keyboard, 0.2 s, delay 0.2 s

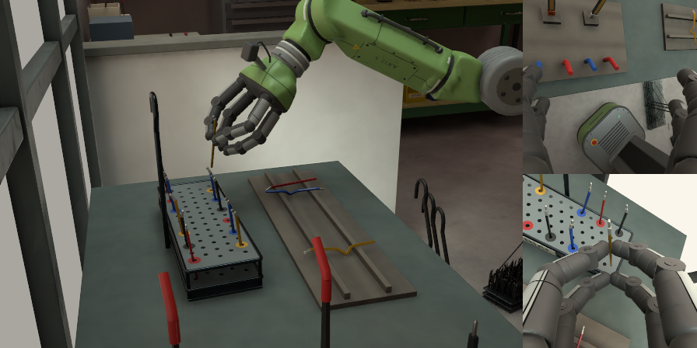R -68 277 846, -66 68 -32, -63 -27 72, 0, tips 18 -7 147, 18 8 147, -18 6 147, -18 -7 147. L 294 254 365, -49 81 33, -7 -41 91, 126, tips 18 74 147, 18 -74 147, -18 -74 147, -18 74 147. Base. Camera 394, -1 37 93, 100 3 0

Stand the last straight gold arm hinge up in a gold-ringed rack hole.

R> a3 f2 s3 k2 e2 l1
